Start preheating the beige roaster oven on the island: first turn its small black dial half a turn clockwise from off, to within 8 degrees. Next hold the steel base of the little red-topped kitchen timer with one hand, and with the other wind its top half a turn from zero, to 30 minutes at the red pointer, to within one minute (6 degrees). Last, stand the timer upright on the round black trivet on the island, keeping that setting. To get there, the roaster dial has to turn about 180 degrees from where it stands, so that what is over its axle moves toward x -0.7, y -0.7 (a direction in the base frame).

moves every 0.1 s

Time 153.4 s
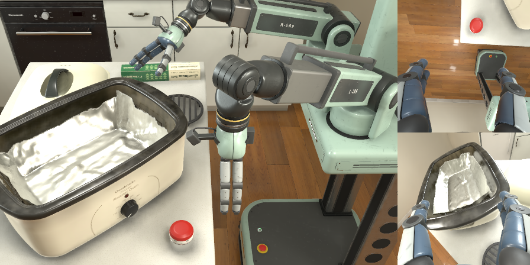C541 R465661506440548436443531577126t500425646i512574647m488574647e526636548 L518654390500600500498500600126t500575645i512426647m488426647e535604405

R500499501t500501500i500499500m500499500 L500499501t500499500i500501500m500501500
R507500500502498498500t500512500i500488500m500488500 L497502501501500501500t500488500i500512500m500512500
R517502500504495496500 L494506502504501503500i500512500m500512500
R531504498507492492500t500511499i500489499m500489499 L489512503507502506500t500489500i500511500m500511500
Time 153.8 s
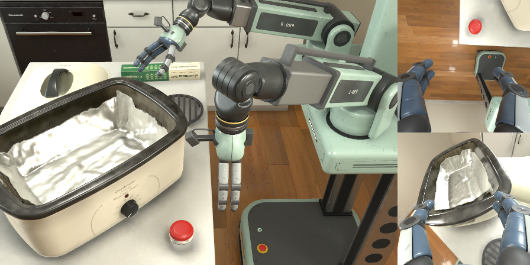C541 R467661505442550436442530576113t500434646i512564647m488564647e527636548 L517655390499600501498499600114t500566646i512435647m488435647e535605405

R541507497510488489500t500507499i500490499m500490499 L486515504509502507500t500492499i500511499m500511499
R551511494512485486500t500506500i500489500m500489500 L483519505511502509500t500494500i500511500m500511500
R558516491513481483500t500506500i500490500m500490500 L480522505512503510500t500494500i500511500m500511500
R562523486511479481500t500506500i500495500m500495500 L476526506514503512500t500494500i500512500m500512500
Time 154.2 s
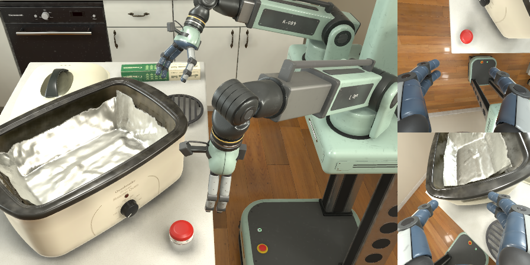C541 R483665503461565435435530570093t500442646i512552647m488552647e531632547 L512662392489599513502487599093t500558646i512448647m488448647e535610400

R561529480509477480500t500507500i500497500m500497500 L474529507516504514500t500493500i500512500m500512500
R556534472505477482500t500500501i500496500m500496500 L471531507517504515500t500492500i500512500m500512500
R550538464501478484500t500511501i500486500m500486500 L470532508517504515500t500492500i500505500m500505500
R544541457497480488500t500503500i500499500m500499500 L470533507518504515500t500491500i500505500m500505500
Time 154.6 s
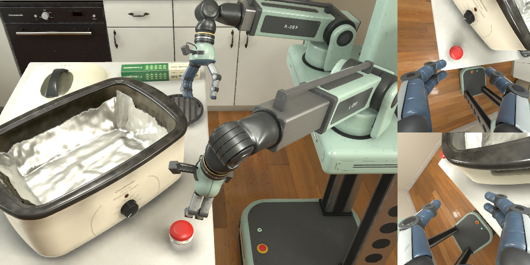C541 R506678493496575434425542552077t500450647i512544647m488544647e532636540 L500673395474590535511467594071t500548646i512460647m488460647e534623392

R538541451495482493500t500510499i500495500m500495500 L470533507518504516500t500491500
R532539445493485499500t500498499i500506500m500506500 L469533507518504516500t500491500
R527537441491487504500 L469533508517504516500t500494499i500508499m500508499
R521535437490490509500i500505500m500505500 L469533508517503516500t500497500i500501500m500501500
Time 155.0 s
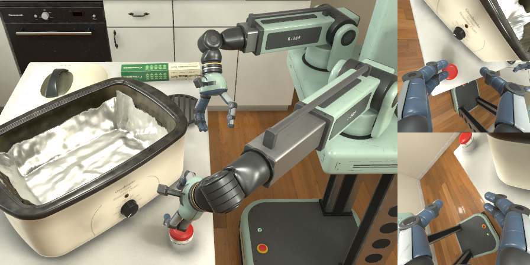C541 R517692473509570429418546534079t500451646i512547647m488547647e534649529 L490685398461574555523451584057t500539645i512465646m488465646e531639384

R515533435489493513500 L470533507518503516500t500490498i500508499m500508499
R508531433488496517500 L471532507518504516500t500499500i500497500m500497500
R501530432486498521500 L471532506517504516500t500501500
R491529433485500523500 L473530507516503515500
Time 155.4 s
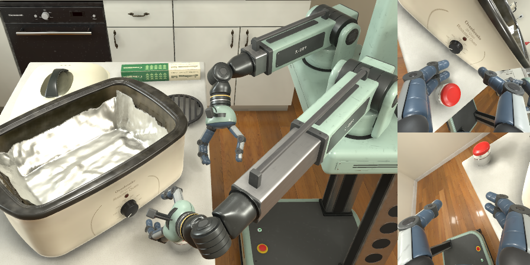C541 R519703450501560420408532524082t500450646i512549647m488549647e539661514 L479696401452553570537440571055t500537645i512464646m488464646e526659377

R481529436484502525500 L475528506515503514500
R471527442484504524500 L477524506514502512500
R464526450484506522500 L480521505512502511500
R462523461486506519500 L483518504511502509500
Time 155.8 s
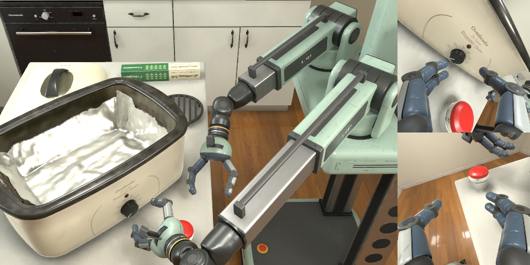C541 R510712430484542411403511523082t500450646i512549647m488549647e539677501 L471704403448533579548435559058t500538645i512463646m488463646e520677373

R463520470488506515500 L486515504509502508500
R469516478490505512500 L489512503507501506500
R475511484492504508500 L491508503505501505500
R484507491495503505500 L494505502504500503500
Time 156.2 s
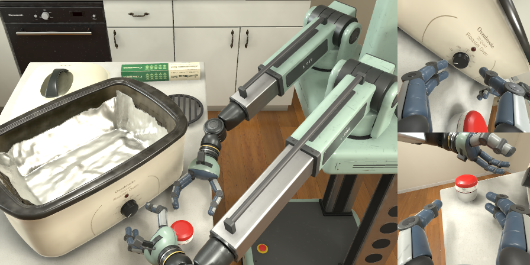C541 R500717422475530408404502527082t500450646i512549647m488549647e533690494 L468708403447523582553434553058t500538645i512463646m488463646e517687372

L497502502502500502500
hold
hold
R500499500
hold
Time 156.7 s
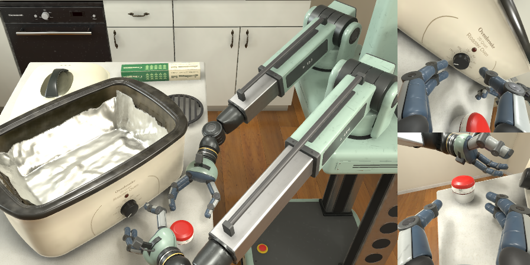C541 R498718421473528408404500528082t500450646i512549647m488549647e532692493 L467708404447521582555434552058t500538645i512463646m488463646e516689371

hold
L500498501
R500498501
L500498502
L500498502
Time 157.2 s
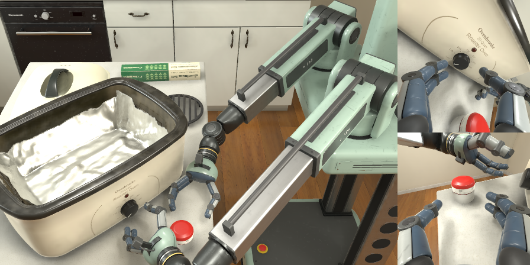C541 R498718421473528408404500528082t500450646i512549647m488549647e532692493 L467708404447521582555434552058t500538645i512463646m488463646e516689372

R500498501
hold
hold
R498501495 L497501505t500499500i500501500m500501500
R496504488 L494504510t500494500i500504500m500504500
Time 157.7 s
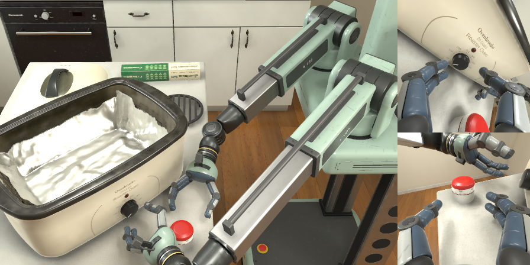C541 R498718421473528408404500528082t500450646i512549647m488549647e532692492 L467708404447521582555434552058t500538645i512463646m488463646e516689372

R494507480 L491507515t500499500i500500501m500500501
R493509475 L489508518t500492499i500506500m500506500
R493510474500500501500 L489508518t500501500i500500501m500500501
R493509475t500504500i500496500m500496500 L489507518500501500500
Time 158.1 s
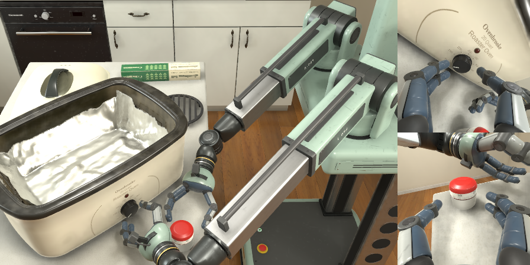C541 R496721413473528408404500528082t500450646i512549647m488549647e529695485 L464711409447521582555434552049t500532645i512467647m488467647e513691376

R494508478t500510500i500494500m500494500 L490506516i500498500m500498500
R495506481t500503500i500497500m500497500 L492505513
R496505486t500510500i500493500m500493500 L494504510t500501500
R497503490t500500499i500496500m500496500 L496502508t500494500i500506500m500506500
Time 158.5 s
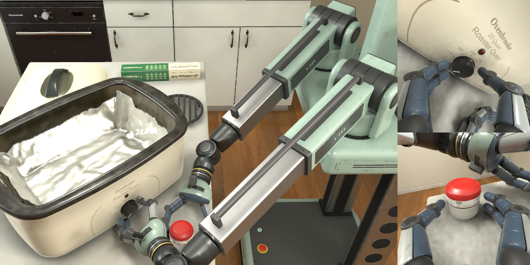C541 R494723406473528408404500528071t500456646i512544647m488544647e527698478 L461713414448521583555434551053t500535645i512465647m488465647e510693380

Rt500510500i500488500m500488500 L497501505t500497500i500503500m500503500
R499500497t500504500i500497500m500497500 L498500504t500487497i500510498m500510498
Rt500516498i500489499m500489499 Lt500495500i500505500m500505500
R500499500t500506499i500495499m500495499 Lt500496501i500505500m500505500
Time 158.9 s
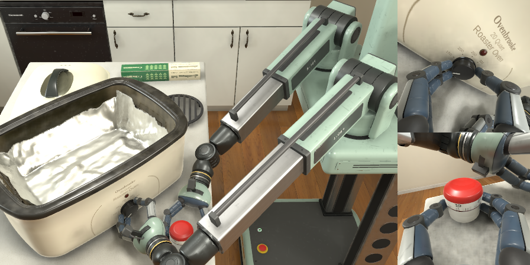C541 R493724404473528408404500528058t500462645i512538647m488538647e527698477 L460714415448521583555434551039t500528644i512472646m488472646e510694381

Rt500518496i500485497m500485497 Lt500501501i500500501m500499501
Rt500529491i500475494m500475494 Lt500488497i500509498m500509498
Rt500532489i500473493m500473493 Lt500476490i500518494m500518494
Rt500533489i500473494m500473494 Lt500469487i500523492m500523492
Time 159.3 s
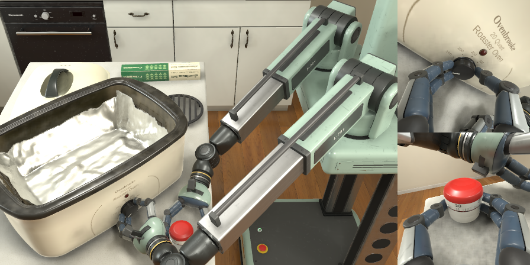C541 R493724404473528408404500528055t500464645i512536646m488536646e526698477 L460714415448521583555434551035t500526644i512474646m488475646e510694381

Lt500470487
Ri500473493 Lt500469487i500524492m500523492
R500499502
Lt500470487
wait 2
R503493505
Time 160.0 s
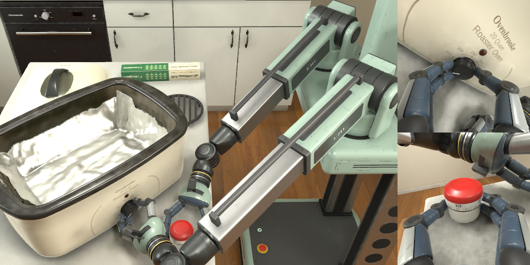C541 R493724404473528408404500528055t500464645i512536646m488536646e527698477 L460714415448521583555434551035t500526644i512474646m488475646e510694381

R506488511 L500500501499500501500
R513487521 L500499501496499504500
R519492529 L500499501491499509500
R522496534 L501499501486499515500
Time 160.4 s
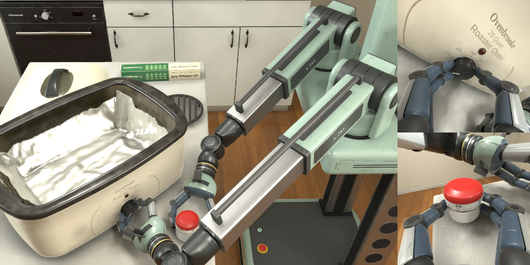C541 R497721410473528408404499528055t500464645i512536646m488536646e530695482 L460714415446521582557438554035t500526644i512475646m488475646e511693382

R521498534 L501499502481498520500
R517498528 L501499502477498525500
R513499521 L501500502473497528500
R508499513 L501500502470498531500
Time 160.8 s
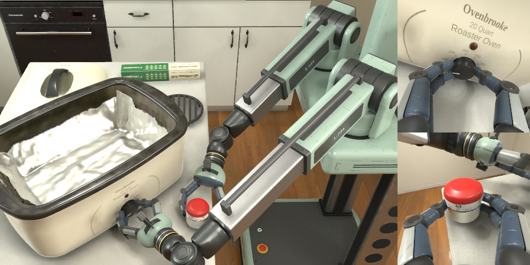C541 R504721420473528408404499528055t500464645i512536646m488536646e537694492 L460714416437525573569477568035t500526644i512475646m488475646e516691387

L501500502469497533500
L501501502468497534500
L501501502468497534500
R500499500 L500501501470497533500
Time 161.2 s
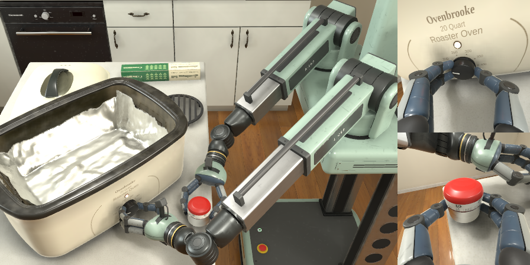C541 R505721421473528408404500528055t500464645i512536646m488536646e538694493 L461714416424522562565531569035t500526644i512475646m488475646e523692394

L500501501472498530500
L500501501476498526500
L499501500479498522500
L499501500484498517500
